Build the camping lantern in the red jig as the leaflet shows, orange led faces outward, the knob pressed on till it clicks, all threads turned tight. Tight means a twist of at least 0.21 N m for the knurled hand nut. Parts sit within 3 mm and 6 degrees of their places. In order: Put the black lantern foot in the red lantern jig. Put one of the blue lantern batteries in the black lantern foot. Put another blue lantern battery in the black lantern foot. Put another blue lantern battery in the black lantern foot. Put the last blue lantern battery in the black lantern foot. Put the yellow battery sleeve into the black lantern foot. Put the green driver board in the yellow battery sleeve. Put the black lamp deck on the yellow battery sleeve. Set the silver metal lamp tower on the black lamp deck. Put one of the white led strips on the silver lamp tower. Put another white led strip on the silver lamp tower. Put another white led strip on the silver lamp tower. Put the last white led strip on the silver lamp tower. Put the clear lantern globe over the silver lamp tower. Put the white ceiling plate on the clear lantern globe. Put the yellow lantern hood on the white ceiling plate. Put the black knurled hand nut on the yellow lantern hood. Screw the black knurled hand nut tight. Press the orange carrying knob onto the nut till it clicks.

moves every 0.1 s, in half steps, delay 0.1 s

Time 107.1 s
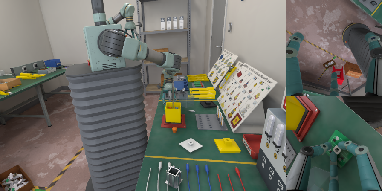C522 R533631523491582443499557582018t500485647i517509647m485507647e535553492 L472529624500600500576500435142t500582647i571459647m429459647e411503635

Ri492496496
Rt500503499i491496497m508497497
Rm508498497
hold
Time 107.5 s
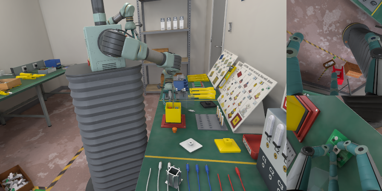C522 R533631523491582443499557582012t500489644i516507646m486505646e535554492 L472529623500600500576500435142t500582647i571459647m429459647e411503635

hold
R498476498
R500452496
R501416490
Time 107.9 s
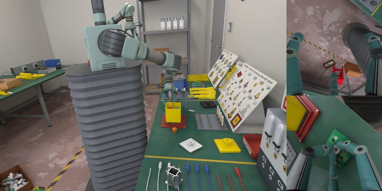C522 R533630523491582443498557582012t500490644i515506646m486504646e535553492 L472529624500600500576500435142t500582647i571459647m429459647e411503635

R502392484500502500500
R503368474500504500500
R504358464500506500500
R507354449500506500500
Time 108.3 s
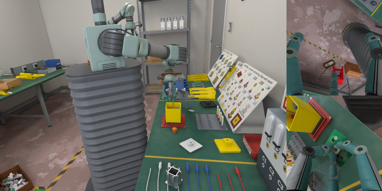C522 R534612521491582444500556583012t500490644i515506646m486504646e542543488 L472529623500600500576500435142t500582647i571459647m429459647e411503635

R511358437500506500500
R512364423500506502500
R515372411500508502500e538416411
R517382399498508502500e533424399
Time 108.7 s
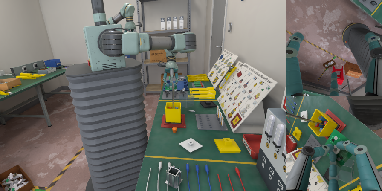C522 R536589510490583445502556583012t500490644i515506646m486504646e551526476 L472529623500600500576500435142t500582647i571459647m429459647e411503635

R520392389498508500500e526428388
R521404378498510500500e519430381
R524420372498510500500e511436374
R522444372500512502500e503452376
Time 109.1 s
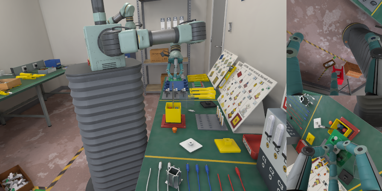C522 R540572492487583445507556583012t500490644i515506646m486504646e556514458 L472529623500600500576500435142t500582647i571459647m429459647e411502635

R521470382500510502500
R513502413500508502500
R508520447498506500500
R504522478
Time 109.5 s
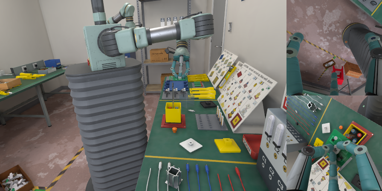C522 R543567474483583446511556582012t500490644i515506646m486504646e556508437 L472528623500600500576500435142t500582647i571459647m429459647e411503635

hold
hold
hold
hold
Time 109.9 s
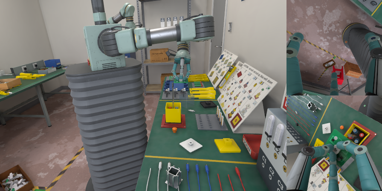C522 R544570473483582446512556582012t500490644i515506646m486504646e556510435 L472529624500600500576500435142t500582647i571459647m429459647e411503635

hold
hold
hold
R480500502502500500500
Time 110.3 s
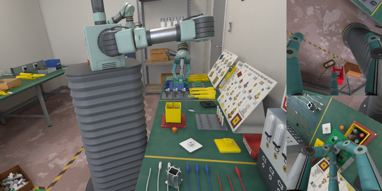C522 R544570473483582446512556582012t500490644i515506646m486504646e556510435 L472529623500600500576500435142t500582647i571459647m429459647e411503635

R461500506
R443502510
R441502510502500500500
R453504507
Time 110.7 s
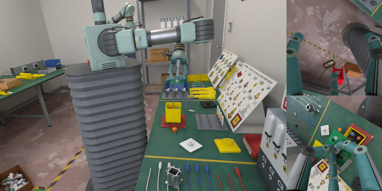C522 R538570474483583446512556582012t500490644i515506646m486504646e557512436 L472529623500600500576500435142t500582647i571459647m429459647e411503635

R472508503502500500500
R488512501
R494514499
hold
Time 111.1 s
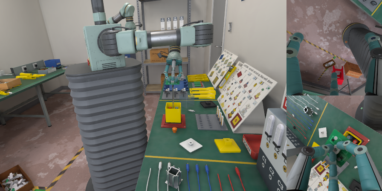C522 R533572475483583447512555583012t500490644i515506646m486504646e557516438 L472529623500600500576500435142t500582647i571459647m429459647e411503635

R498504498
hold
hold
hold
R500518496502500502500
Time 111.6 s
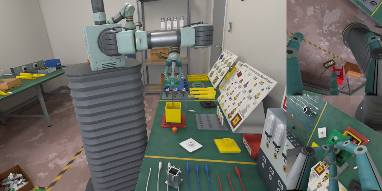C522 R533573475483583447512555583012t500490644i515506646m486504646e557517438 L472529623500600500576500435142t500582647i571459647m429459647e411503635

R500540496501500506500
R500560496503500510500
R500568496503500512500
R500572498t500501500
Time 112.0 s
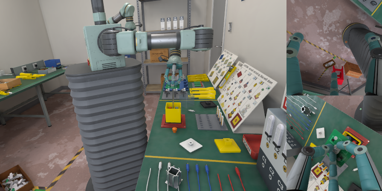C522 R533578475480583447510555583012t500489644i515506646m486504646e557521437 L472529623500600500576500435142t500582647i571459647m429459647e411503635

R500572498
R498572498
R498572498
R498570498t500501499
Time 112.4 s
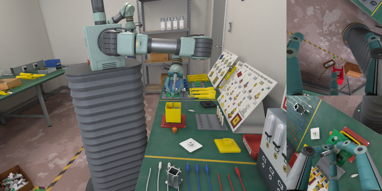C522 R533591475477582448508555583012t500490644i515506646m486504646e556530437 L472529623500600500576500435142t500582647i571459647m429459647e411503635

R498566498
R498556498
R498542498
R498532498
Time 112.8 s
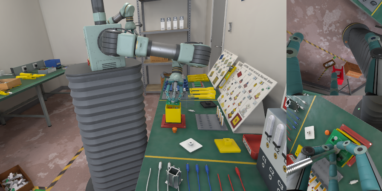C522 R533602475477582448508555583012t500490644i515506646m486504646e555537438 L472529623500600500576500435142t500582647i571459647m429459647e411503635

R498526498
R498524498
R498522498
R498514498
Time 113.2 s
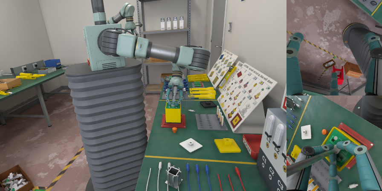C522 R533607475477582448508555583012t500490644i515506646m486504646e554541438 L472529623500600500576500435142t500582647i571459647m429459647e411503635

R498508498
hold
hold
Rm507500497
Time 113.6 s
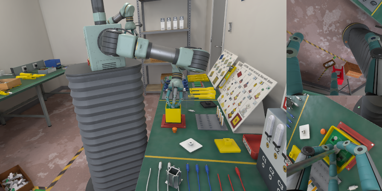C522 R533609475477582448508555583012t500490644i515506646m486504645e553542438 L472529623500600500576500435142t500582647i571459647m429459647e411503635

hold
Ri496499498m504500499
R498498498500500502500t500501500i499500500m500500501
Rt500498500i501501500m499501500
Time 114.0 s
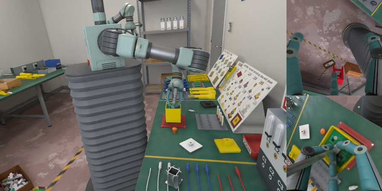C522 R533610475477583448508554583012t500490644i516506646m486503645e553542438 L472529623500600500576500435142t500582647i571459647m429459647e411503635

Rt500497500i502502500m498502500
Rt500496500i503502500m497503500
Rm497503500
Rt500498500i501501500m496503500
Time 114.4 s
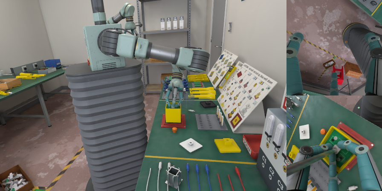C522 R533609475477582448508555583017t500486644i518507646m485503645e553542438 L472529623500600500576500435142t500582647i571459647m429459647e411503635

Rt500498500
R500500498m496504501
Rm495504502
hold
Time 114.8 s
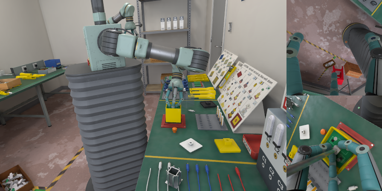C522 R533609475477582448508555583019t500484644i519508646m484504644e553542438 L472529623500600500576500435142t500582647i571459647m429459647e411503635

Rm495505502
hold
Rt500501500m495506502
hold
Rm495506502
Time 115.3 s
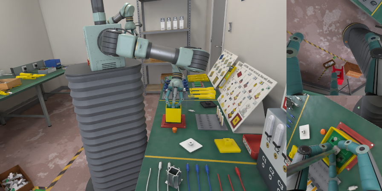C522 R533609475477582448508555583020t500484644i519508646m483504645e553542438 L472529623500600500576500435142t500582647i571459647m429459647e411503635

hold
Rm494506503
hold
hold
R500476498i501500500
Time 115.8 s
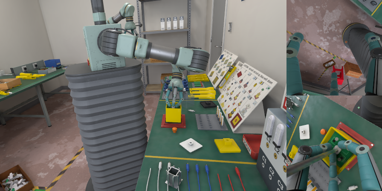C522 R533609475477582448508555583019t500485644i518508646m483506646e553542438 L472529623500600500576500435142t500582647i571459647m429459647e411502635

R500448498m494505502
R500412498
R498388496m500499499
R496374496t500497501i500501500m503499499
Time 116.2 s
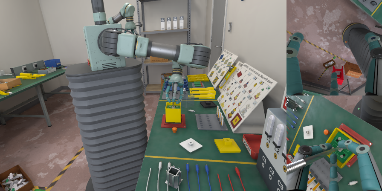C522 R533601475477582448508555583024t500485644i519508646m478511648e554538438 L472529623500600500576500435142t500582647i571459647m429459647e411503635

R496370496500500500500t500491502i503504500m500501499
R500370498t500488502i506506500m496504500
R510376503504498498500t500493502i503504501m498503500
R544404523515496496500t500489501i509506500m492506500
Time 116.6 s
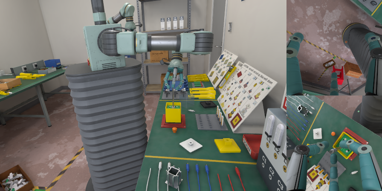C522 R534579475477583449508554584034t500475646i522512646m477512647e556524436 L472529623500600500576500435142t500582647i571459647m429459647e411503635

R584442543529492493500t500483500i514509500m486509500
R616486561535490492500t500476500i520512500m480512500
R634516567535488492500t500473500i523514500m477514500
R635538569531490489500t500479500i520512500m481512500
